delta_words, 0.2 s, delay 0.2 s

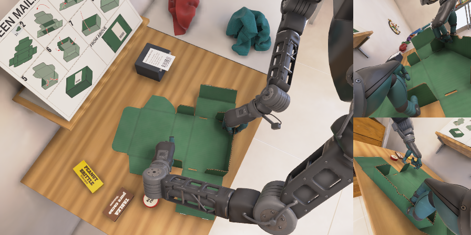R 160 1082 445, -8 99 -7, -99 -8 -6, 0, tips 18 35 123, 21 48 125, 5 45 121, -11 43 120. L -63 1087 356, 6 98 19, -9 20 -98, 29, tips 15 -16 107, 16 -77 107, 6 -43 74, -10 -40 66. Base. Camera 1138, -4 91 42, 100 4 0

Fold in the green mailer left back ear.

R right 1 down 6 tipaway 0t502528487i497479489m500497498r500500500 L left 7 near 21 tipnear 4 cw 8 tipright 5t500500500i500500500m500500500r500500500 B500500500
